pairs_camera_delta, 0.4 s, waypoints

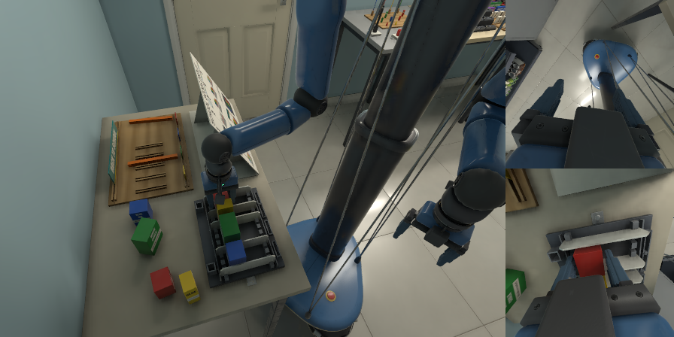R -95 96 845, -3 64 76, 96 -20 21, 55. L 399 183 662, -3 65 76, -76 -50 41, 94. Base. Camera 762, 3 -65 -76

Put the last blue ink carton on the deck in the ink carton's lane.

R: position x=+0 y=-22 z=-25 rotation rx=-0.1 ry=+0.0 rz=+0.1 | base forward=+0 left=+0 turn_left=+0.0
